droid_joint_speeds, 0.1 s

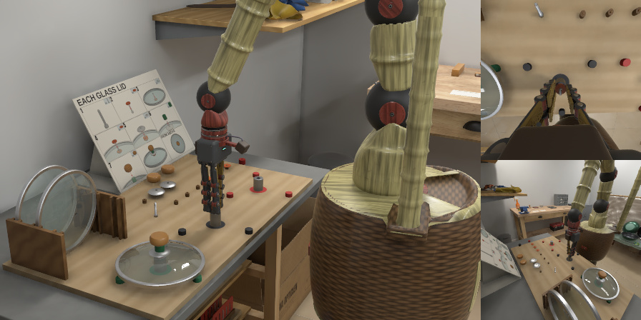R joints -1 6 41 110 1 24 10, 451 7 76, -1 0 -100, -17 -99 0, 23. Torso joints 259. Base. Camera -52 1391 772, 28 -89 -37, -95 -30 1

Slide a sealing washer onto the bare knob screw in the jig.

[-0.03, 0.02, 0.02, -0.01, -0.10, -0.04, 0.12, 0.74, 0.000, 0.000, 0.000, 0.00]
